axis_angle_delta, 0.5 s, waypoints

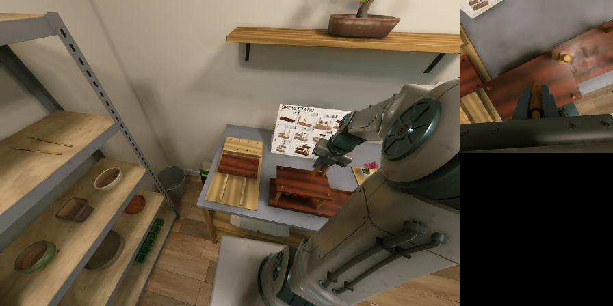R 432 -131 244, 15 2 -99, -40 -91 -8, 15. Base. Camera 2 162 721, 68 10 -73, 15 -99 0

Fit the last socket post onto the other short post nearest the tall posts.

position: -6.8 -5.3 -0.4; rotation: -0.45 -0.01 -0.89 11.3; gripper: 0.0
base: 0.0 0.0 0.0
